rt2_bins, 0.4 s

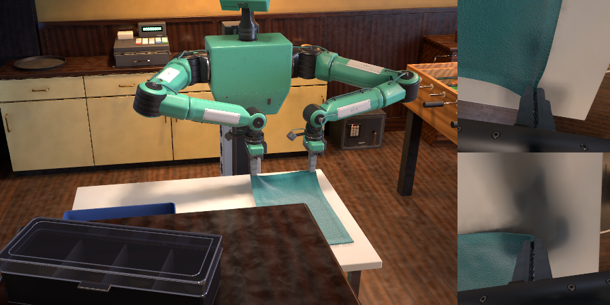R 414 -44 72, -1 0 -100, -100 0 1, 3. L 421 175 70, 1 0 -100, -100 0 -1, 3. Base. Camera 2127 -396 954, -90 14 -42, 16 99 -1

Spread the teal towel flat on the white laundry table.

0 91 127 98 128 129 128 244 93 128 97 128 128 128 244 128 128 128
